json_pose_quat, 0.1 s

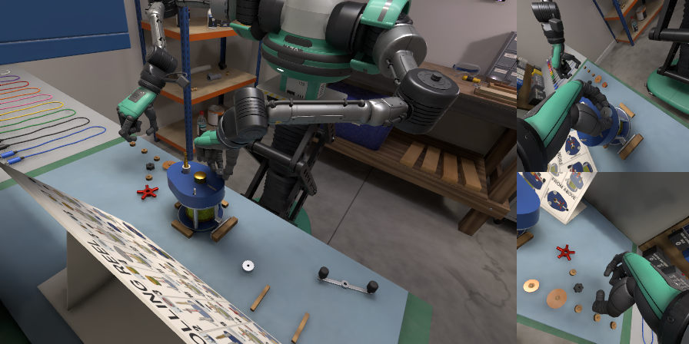R 483 -234 113, 0 0 -100, 100 -1 0, 18, tips 17 24 106, 17 70 108, 7 43 74, -10 41 66, -21 39 59. L 481 54 153, -2 -1 -100, 33 94 -2, 21, tips 16 -29 125, 24 -64 125, 6 -65 126, -10 -42 56, -22 -42 52. Base. Camera 857 358 525, -70 -38 -60, -56 82 12
{"right": {"position": [0.483, -0.234, 0.113], "rotation": [0.002, 0.709, 0.705, -0.001], "gripper": 0.018, "thumb": [0.017, 0.024, 0.106], "index": [0.017, 0.070, 0.108], "middle": [0.007, 0.043, 0.074], "ring": [-0.010, 0.041, 0.066], "little": [-0.021, 0.039, 0.059]}, "left": {"position": [0.481, 0.054, 0.153], "rotation": [0.007, -0.168, -0.986, 0.007], "gripper": 0.021, "thumb": [0.016, -0.029, 0.125], "index": [0.024, -0.064, 0.125], "middle": [0.006, -0.065, 0.126], "ring": [-0.010, -0.042, 0.056], "little": [-0.022, -0.042, 0.052]}, "base": [0.000, 0.000, 0.000]}

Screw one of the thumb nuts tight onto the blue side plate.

{"right": {"thumb": [0.017, 0.023, 0.106], "middle": [0.007, 0.043, 0.073], "little": [-0.022, 0.039, 0.059]}, "left": {"position": [0.481, 0.054, 0.156], "rotation": [0.003, 0.071, -0.997, 0.013], "gripper": 0.024, "thumb": [0.016, -0.028, 0.125], "index": [0.023, -0.066, 0.124], "middle": [0.006, -0.068, 0.126], "little": [-0.022, -0.042, 0.051]}}
